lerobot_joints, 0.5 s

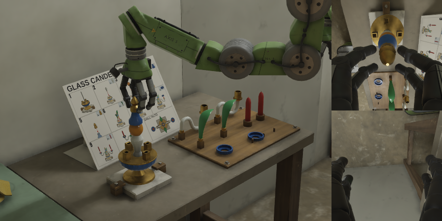R joints 36 -18 63 70 67 -156 -56, 390 -424 975, 0 0 -100, 6 100 0, 126, tips 18 -74 147, 18 74 147, -18 74 147, -18 -74 147. L joints 34 3 73 39 63 -152 -155, 473 463 1045, 0 0 -100, 100 -8 0, 34, tips 18 25 146, 18 -25 146, -18 -24 146, -18 24 146. Torso joints 794. Base. Camera -709 1431 1692, 68 -62 -40, -68 -73 -3
{"right_j1.pos": 36.5, "right_j2.pos": -18.3, "right_j3.pos": 63.4, "right_j4.pos": 70.5, "right_j5.pos": 67.1, "right_j6.pos": -156.0, "right_j7.pos": -56.2, "right_grip.pos": 100, "right_thumb_x.pos": 18.4, "right_thumb_y.pos": -73.8, "right_thumb_z.pos": 146.7, "right_index_x.pos": 18.4, "right_index_y.pos": 73.7, "right_index_z.pos": 146.7, "right_middle_x.pos": -18.4, "right_middle_y.pos": 73.7, "right_middle_z.pos": 146.7, "right_ring_x.pos": -18.4, "right_ring_y.pos": -73.7, "right_ring_z.pos": 146.7, "left_j1.pos": 34.1, "left_j2.pos": 2.6, "left_j3.pos": 72.6, "left_j4.pos": 39.3, "left_j5.pos": 63.3, "left_j6.pos": -152.1, "left_j7.pos": -155.1, "left_grip.pos": 27, "left_thumb_x.pos": 18.1, "left_thumb_y.pos": 24.9, "left_thumb_z.pos": 146.3, "left_index_x.pos": 18.4, "left_index_y.pos": -25.2, "left_index_z.pos": 146.4, "left_middle_x.pos": -18.4, "left_middle_y.pos": -23.5, "left_middle_z.pos": 146.4, "left_ring_x.pos": -18.4, "left_ring_y.pos": 23.8, "left_ring_z.pos": 146.3, "t1.pos": 794.0, "forward.pos": 0.0, "left.pos": 0.0, "turn_left.pos": 0.0}

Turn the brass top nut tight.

{"right_j1.pos": 36.5, "right_j2.pos": -18.2, "right_j3.pos": 63.4, "right_j4.pos": 70.5, "right_j5.pos": 67.1, "right_j6.pos": -155.9, "right_j7.pos": -56.2, "right_grip.pos": 100, "right_thumb_x.pos": 18.4, "right_thumb_y.pos": -73.8, "right_thumb_z.pos": 146.7, "right_index_x.pos": 18.4, "right_index_y.pos": 73.6, "right_index_z.pos": 146.7, "right_middle_x.pos": -18.4, "right_middle_y.pos": 73.6, "right_middle_z.pos": 146.7, "right_ring_x.pos": -18.4, "right_ring_y.pos": -73.6, "right_ring_z.pos": 146.7, "left_j1.pos": 33.1, "left_j2.pos": 2.8, "left_j3.pos": 75.0, "left_j4.pos": 35.0, "left_j5.pos": 60.2, "left_j6.pos": -148.4, "left_j7.pos": -140.4, "left_grip.pos": 27, "left_thumb_x.pos": 17.7, "left_thumb_y.pos": 24.9, "left_thumb_z.pos": 146.3, "left_index_x.pos": 18.4, "left_index_y.pos": -24.9, "left_index_z.pos": 146.4, "left_middle_x.pos": -18.4, "left_middle_y.pos": -24.6, "left_middle_z.pos": 146.4, "left_ring_x.pos": -18.4, "left_ring_y.pos": 24.4, "left_ring_z.pos": 146.5, "t1.pos": 794.1, "forward.pos": 0.0, "left.pos": -0.1, "turn_left.pos": 0.0}
